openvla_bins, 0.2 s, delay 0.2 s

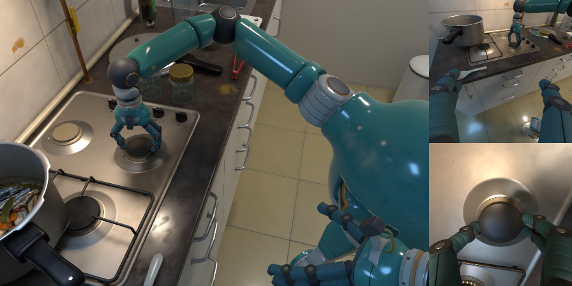R -207 5 979, 0 70 72, 100 1 0, 67, tips 0 -43 146, 12 41 146, -12 42 146. L 140 152 556, -70 -7 71, 62 -55 56, 126, tips 0 75 145, 12 -74 147, -12 -74 147. Camera 743, 0 -69 -72

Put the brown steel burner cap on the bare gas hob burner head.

128 123 123 128 127 129 161 128 124 128 128 132 128 128 132 128 128 128 128 128 128 128 255 128 128 128 128 128 128 128 128 128
